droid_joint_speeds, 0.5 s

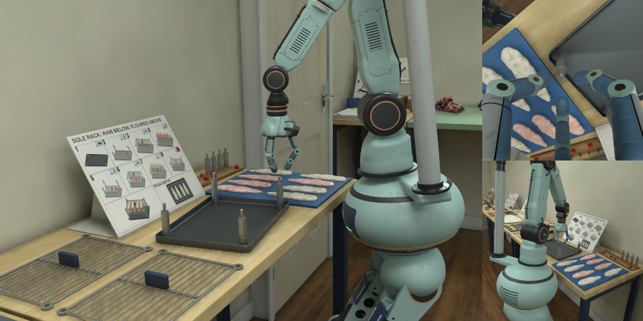R joints 4 -3 142 1 34 -4, 267 -17 136, 0 0 -100, 100 -1 0, 33, tips 0 -25 147, 22 12 147, -21 12 146. Torso joints 286. Base. Camera 358 1439 495, 1 -97 -23, -100 0 -4

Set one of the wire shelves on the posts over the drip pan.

[0.00, -0.01, 0.00, 0.00, 0.01, 0.00, 0.50, 0.000, -0.051, 0.012, 0.046, 0.028, 0.011, -0.045, 0.029, 0.011, 0.000, 0.000, 0.000, 0.000]
